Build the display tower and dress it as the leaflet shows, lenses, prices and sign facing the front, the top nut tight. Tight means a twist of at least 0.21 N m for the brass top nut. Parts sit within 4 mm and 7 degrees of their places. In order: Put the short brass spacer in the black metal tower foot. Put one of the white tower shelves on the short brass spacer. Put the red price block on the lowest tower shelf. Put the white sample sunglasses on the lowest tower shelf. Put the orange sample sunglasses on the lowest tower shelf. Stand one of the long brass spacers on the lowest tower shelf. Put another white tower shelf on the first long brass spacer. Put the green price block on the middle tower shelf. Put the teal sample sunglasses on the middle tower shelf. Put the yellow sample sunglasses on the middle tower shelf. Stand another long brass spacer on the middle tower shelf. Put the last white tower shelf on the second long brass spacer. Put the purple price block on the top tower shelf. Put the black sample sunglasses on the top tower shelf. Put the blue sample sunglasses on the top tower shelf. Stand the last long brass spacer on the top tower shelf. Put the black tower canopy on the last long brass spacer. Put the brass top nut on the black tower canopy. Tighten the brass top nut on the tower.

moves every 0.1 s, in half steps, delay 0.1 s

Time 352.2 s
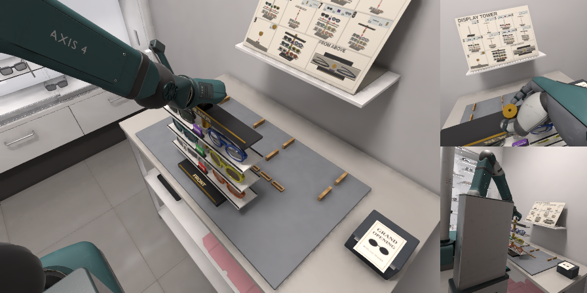C546 R484593387478566572598514517023t514520624i515573626m506543570e432499285

R501498504485488492500
R500494506471474482500
R499494511457456470500
R500494513450440462500
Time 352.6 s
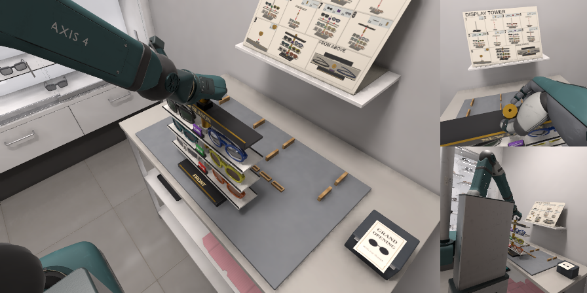C546 R484593387476575562596510524023t515520624i515574626m506543574e432499286

R498494513449432460500m500500501
R495494512453426458500
R492496509461424456500
R490500507468422454500
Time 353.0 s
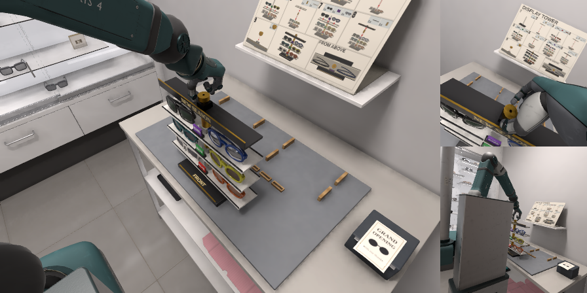C546 R484592388483597518575501566023t515520624i515574626m506543574e434500290

R487500506474420452500
R486500502477420449500
R487502500484422444500
R487504498489424440500t500505500i500495500
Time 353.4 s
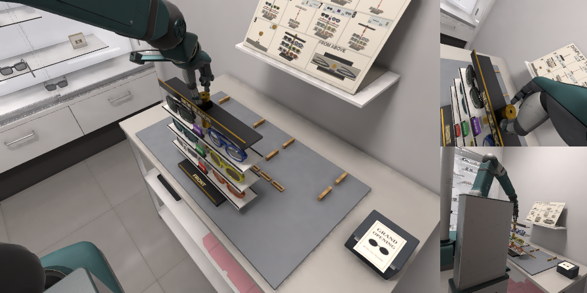C546 R483592388516599496526500597023t515520624i516574626m506543574e434500292

R488506495494426435500
R487508494498430434500i500495500
R492506494501446443500t500504500i500495500
R494504496502466460500t500501500i500498500
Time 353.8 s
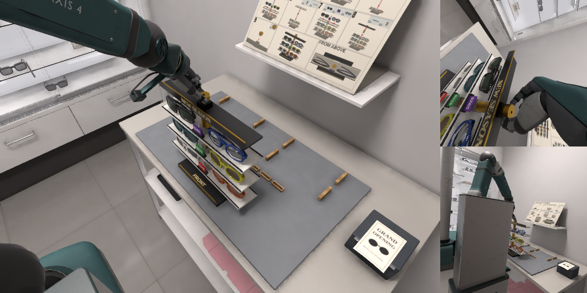C546 R482593388559580511472507596017t515524624i516569626m506543574e431499288

R498500501499494492500t500504499i500495499m500500499
R503498503498520526500t501509498i501491497m500500497
R508494506498546551500t501513497i501489497
R509492508500564565500m500500497
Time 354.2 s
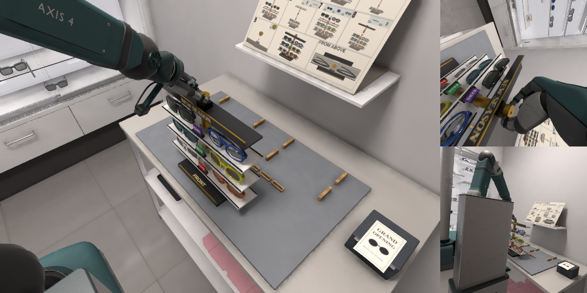C546 R482593388564575516466510593014t515525624i516566625m506543573e431499287

R511494507504572566500t502513497i501489497m500500497
R512494505509576562500m500500497
R511496501515578558500m500500497
R512496498519580553500m500500497
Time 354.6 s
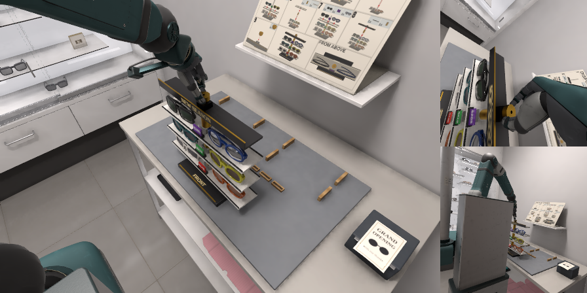C546 R483593388525597496514501599013t514526624i515565625m507543569e434500291

R511498494527580550500
R510500493532578546500m500500497
R507500489537576545500
R506502487541574543500
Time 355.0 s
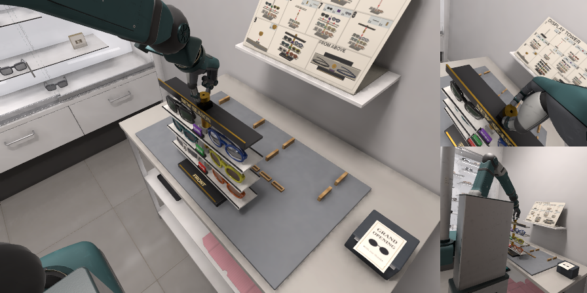C546 R483592388487599511567500574013t514526624i515566625m507543566e435500291

R504504486550572543500t503512497m500501498
R504506486553566540500t502509498i501491498
R502506487546552533500t501503499i501497499m499500500
R501504489537536524500t500499500i500501500m500499501
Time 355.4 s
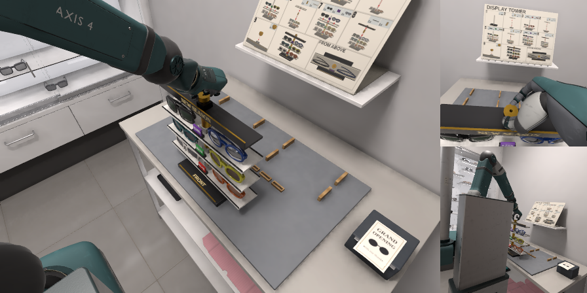C546 R484593388476580555595508531014t514527624i515566625m507544564e433499286

R500504494521518514500t500497500i500503500
R499502498508506504500t500496500i500504500
Ri500503500
R500500500t500497500m500500501
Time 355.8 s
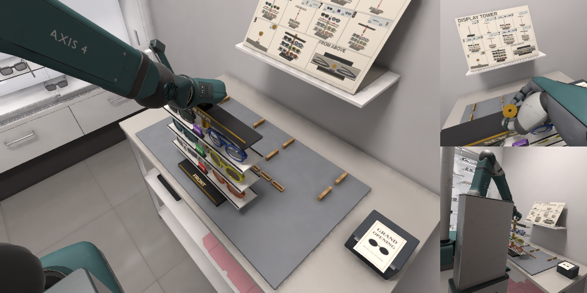C546 R484593387478566572598514517018t514524624i515570625m507543565e432499285

R500500500497498499500t501498500i500502500m500500505
R501498502485488492500m500500506
R500496506471474482500m500500506
R501494510457456470500m500500505
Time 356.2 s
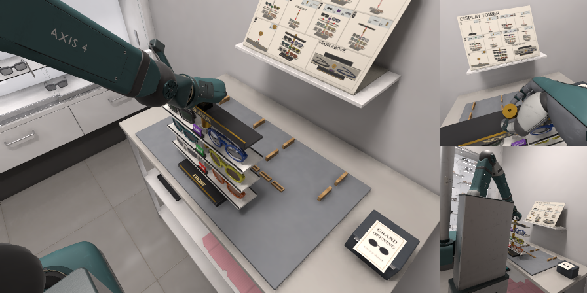C546 R484593387477570568597513520022t514521624i515572625m507543569e432499285

R500494513448440462500
R496494514449432458500
R494496513455426458500
R492496509461424456500m500501501
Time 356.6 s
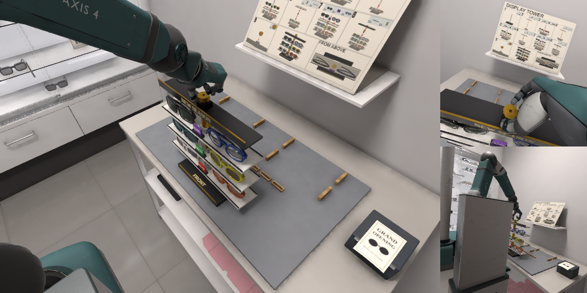C546 R484593388479593529584502555022t515521624i515573625m507543573e434500289

R492498507466422454500
R489500506474422452500
R487502504479422448500
R485502500482422445500
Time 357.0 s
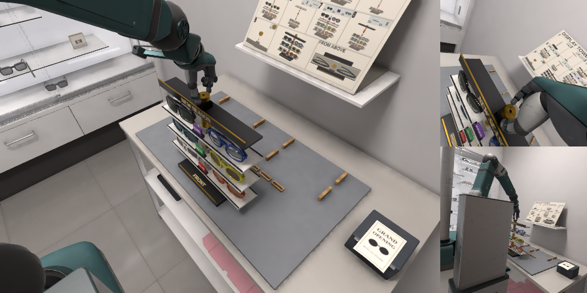C546 R484593389506600498540499592023t515521624i515573625m507544574e435501292

R486504496487422441500t501504500i500496500
R488506495494426435500
R487506494498432434500i500496500
R489506493500446441500t500503500i500496500
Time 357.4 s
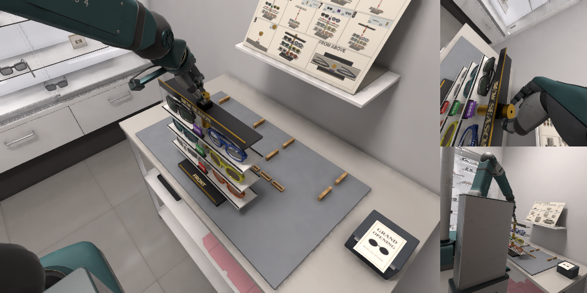C546 R483593388549587504484504599019t515523624i515570625m507544574e432500289

R494504496501464458500t500498500i500496500
R500500500499494492500i500496500
R503498503498522526500t500503499i500497499m500500499
R508496506498546551500t500509499i501493498m500500497
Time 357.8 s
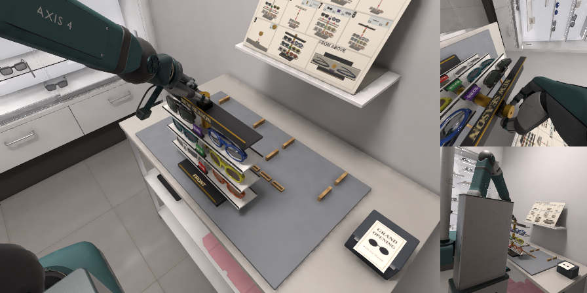C546 R482593388569570520461512591018t515523624i515567625m507544574e431499287

R511492507502564565500t501514498i502489497
R511492507504572566500t501512498m500500497
R512494505509576562500t502512497i501489497m500500497
R511496503515578558500t502512497i501489497m500500497
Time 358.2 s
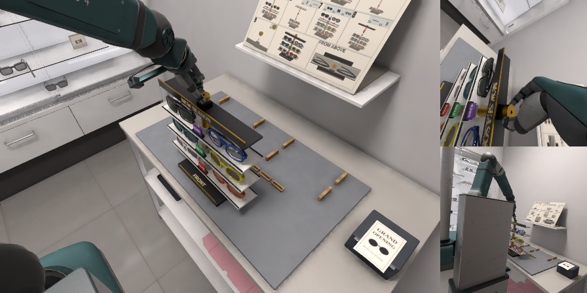C546 R483593388536593498500502600014t514525624i516565625m507544571e433500291

R512498498519578553500m500500497
R511498494527580550500i501489497m500500497
R510500493532578546500
R508500491536576545500t503512497m500500497
